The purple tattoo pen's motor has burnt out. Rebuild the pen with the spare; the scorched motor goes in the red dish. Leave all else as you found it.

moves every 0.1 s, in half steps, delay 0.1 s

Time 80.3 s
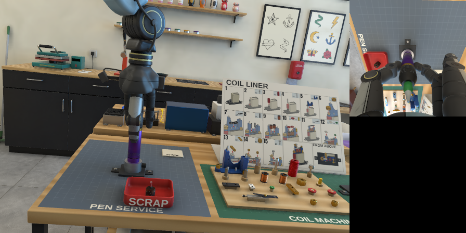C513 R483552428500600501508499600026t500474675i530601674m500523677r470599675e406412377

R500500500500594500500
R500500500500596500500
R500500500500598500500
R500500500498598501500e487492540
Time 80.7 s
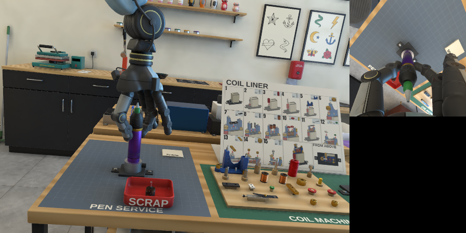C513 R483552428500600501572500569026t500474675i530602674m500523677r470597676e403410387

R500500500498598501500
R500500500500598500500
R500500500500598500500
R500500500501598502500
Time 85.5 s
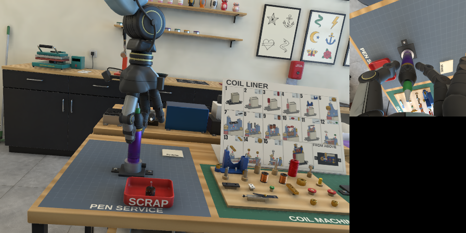C513 R483552428500600500509500600040t500467676i530625657m500530678r470625657e406413377

R500500500500406500500e515520453
R500500500500406500500
R499500498502408499500
R500500500502408499500
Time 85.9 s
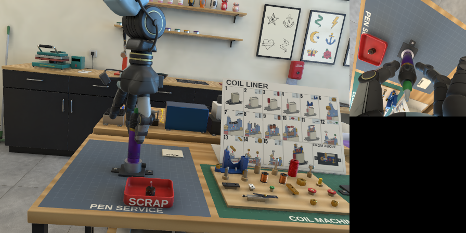C513 R483552428500600500449500586040t500467676i530625657m500530678r470625657e409416370

R498500501500406500500
R500500500500408500500
R500500500500410500500
R499500498500410500500e515528460
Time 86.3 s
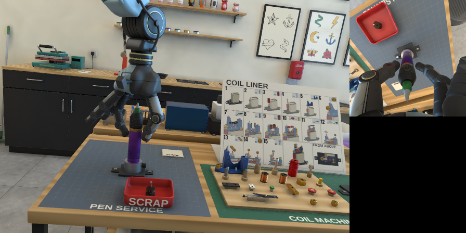C513 R483552428500600500405500531040t500467676i530625657m500530678r470625657e412421362

R500500500501410497500
R500500500502416499500t500502500m500499500
R500500500500446500500t500505500m500496500
R500500500500480500500t500506500m500492500
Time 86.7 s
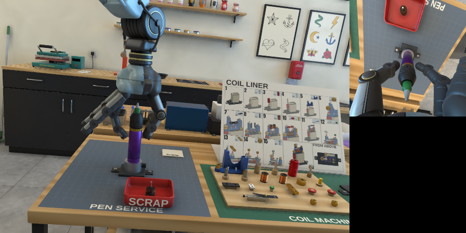C513 R483552428500600500408500461038t500468676i530625657m500530678r470625657e415427353

Rt500505500m500495500
Rt500502500m500496500
Rt500505498m500494498
Rt500516494i500496503m500478491r500496503
R500500500500504500500t500526489i500493506m500464483r500493506
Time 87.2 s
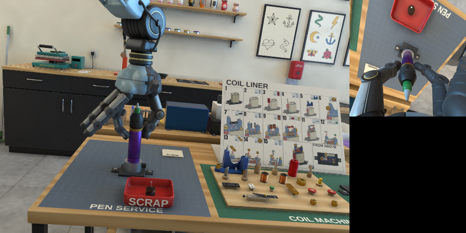C513 R483552428500600500410500457030t500472676i530625657m500525678r470625657e415427353

R500500500500534500500t500529488i500493506m500460480r500492506
R500498500500568500500i500492506r500492506
R498498501498586501500i500492506r500492506e489474531
R498498501500592500500i500492506r500492505
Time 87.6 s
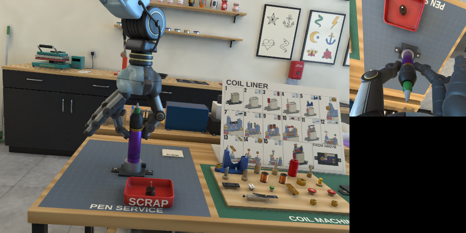C513 R483552428500600500401500490026t500474675i530615665m500524677r470615665e413424357

R500498500500594500500i500492505r500492505
R498498501500594500500i500492505r500492505
R498500501500592500500i500493504r500492505
R498500501501592502500i500493504r500492505
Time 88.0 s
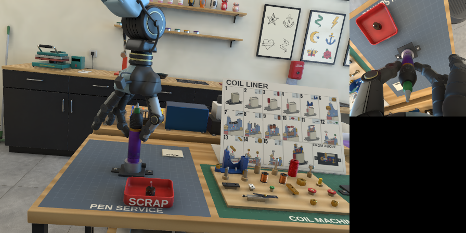C513 R483552428500600500418500557026t500474675i530606671m500523677r470605671e410418366

R498498501501592502500i500494503r500493504
R498500501498592501500
R500500500498594501500i500496502e487486540
R500500500500594500500i500496502
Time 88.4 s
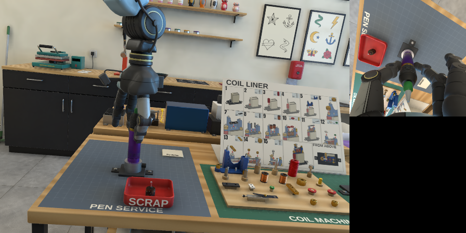C513 R483552428500600500466500594026t500474675i530600674m500524677r470598675e408414373

R500500500500594500500
R499500503500596500500
R501500502500598500500
R500500500501596502500
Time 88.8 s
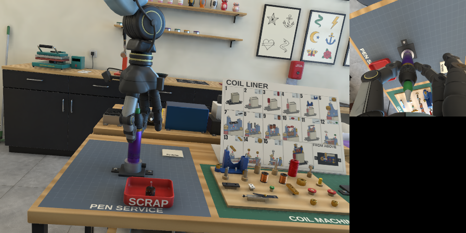C513 R483552428500600500537500593026t500474675i530596676m500524677r470598676e405411381

R500500500501596502500
R500500500500596500500
R500500500498598501500
R500500500498598501500e489496539
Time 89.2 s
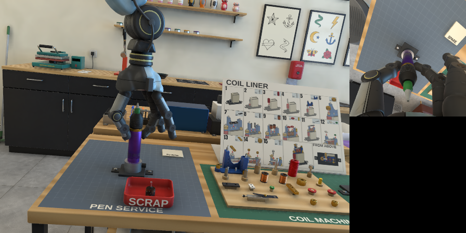C513 R483552428500600501590500543026t500474675i530596676m500524677r470598676e402409391

R500500500500596500500
R500500500500596500500
R500500500500596500500
R500500500500596500500
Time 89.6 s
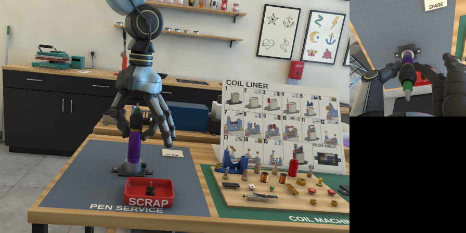C513 R483552428500600500593500462026t500474675i530596676m500524677r470598676e398408402

R500500500500598500500
R500500500501598502500
R500500500501596502500
R500502500498596501500
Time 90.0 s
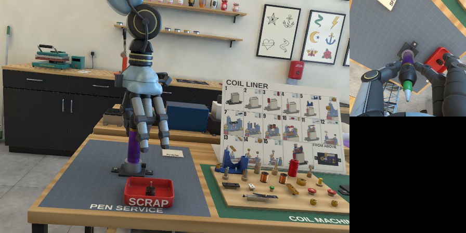C513 R483552428500600501551500414026t500474675i530596676m500524677r470598676e396408409

R500502500498596501500
R500500500500578500500
R499500498500552500500
R499502498500536500500
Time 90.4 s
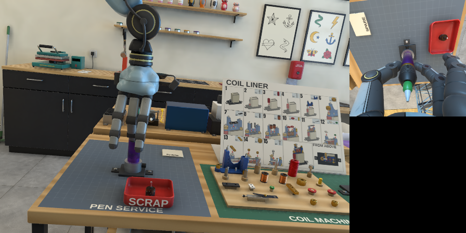C513 R483552428500600500480500402026t500474675i530596676m500524677r470598676e393410420

R499502498500534500500
R499500498500534500500
R500500500500534500500
R500502500500534500500
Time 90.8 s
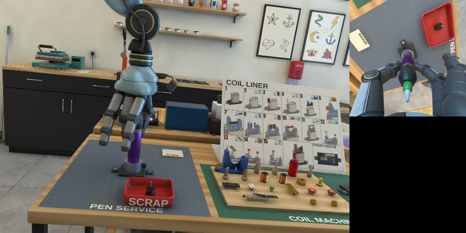C513 R483552428500600500456500410026t500474675i530596676m500524677r470598676e392411423

R499500498500534500500
R499500498500528500500
R499502498500518500500
R499502498500514500500
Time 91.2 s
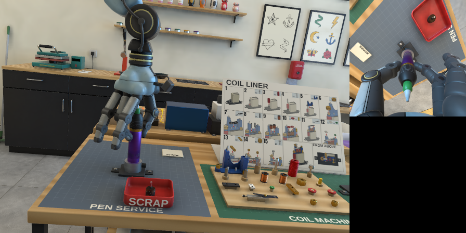C513 R483552428500600500439500421026t500474675i530596676m500524677r470598676e392412425

R499500498500514500500
R500500500500498500500
R501500497
hold
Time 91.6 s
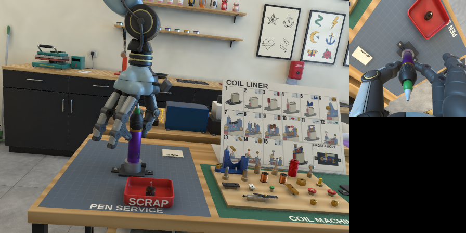C513 R483552428500600500435500424026t500474675i530596676m500524677r470598676e391412426

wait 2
Rt500520492i500499500m500469487r500499500
Rt500507498m500489497
Rt500499500i500501500m500500501r500501500
Ri500501500m500501500r500501500
hold
Rt500500499m500500499
Rt500498500m500502500
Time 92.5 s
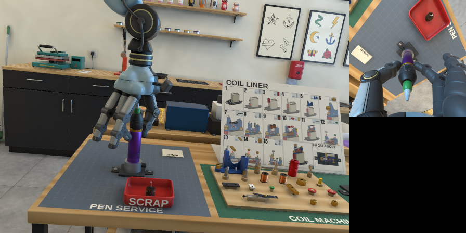C513 R483552428500600500436500423031t500471676i530596676m500526677r470598676e392412426

Rt500495500i500509495m500505500r500509495
Rt500495500i500516491m500506500r500515491
Ri500517490m500504500r500519487
R500498500i500516489r500517488
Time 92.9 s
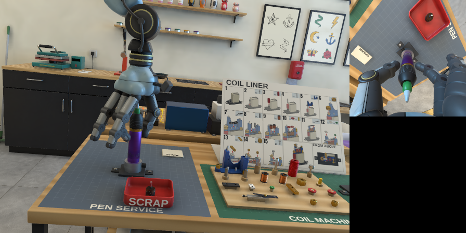C513 R483552428500600500436500423041t500467675i530610669m500531677r470611668e392412426

R500488500t500496500i500512491m500504500r500512490
R500472500t500493500i500510492m500507500r500507494
R498448501t500490500m500510500r500503497
R498426501t500488500i500503497m500511500r500503497
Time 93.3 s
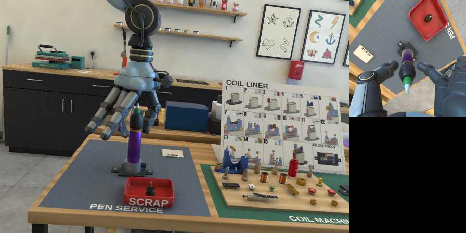C513 R483548428500600500436500423050t500462676i530622659m500536678r470620661e390410425

R500412500t500488500m500512500r500503497
R500408500t500499500i500502498m500501500r500503497
R491412497t500499500m500501500r500503497
R479420494t500497500m500502500r500506494
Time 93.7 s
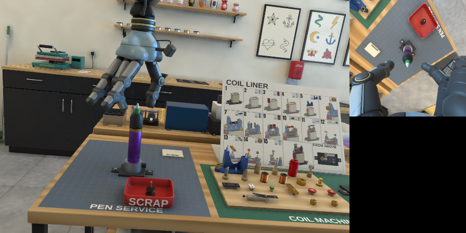C513 R483529428501600500436500423068t500453676i530622660m500545678r470618662e383403423

R463430489t500492500m500507500
R453440485t500489500m500510500
R458456488t500488500m500512500
R474474491t500488500m500512500
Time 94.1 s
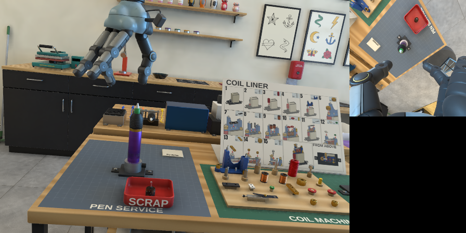C513 R474514426501600500436501423083t500446676i530623659m500552678r470619662e372394418

R491490497t500488500m500512500
Rt500491500
Rt500494500
hold
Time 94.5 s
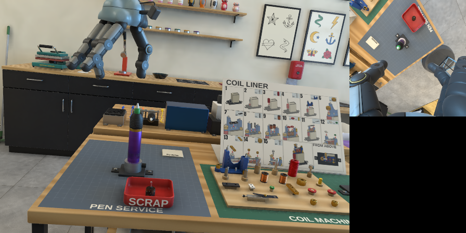C513 R472512425500600500436500423109t500433676i530623659m500566678r470619662e369391417

hold
hold
hold
hold
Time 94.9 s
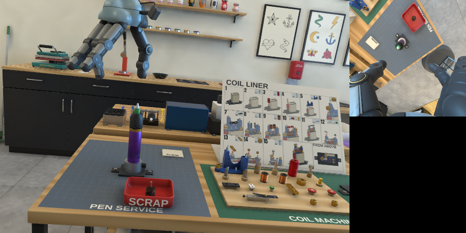C513 R472512425500600500436500423111t500432676i530623659m500566678r470619662e369391417

hold
hold
hold
hold
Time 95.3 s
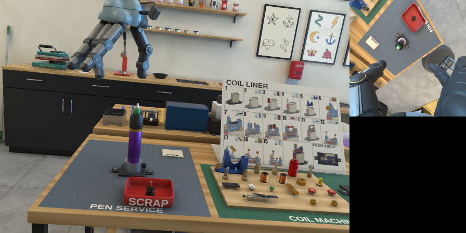C513 R472512425500600500436500423111t500432676i530623659m500566678r470619662e369391417

done
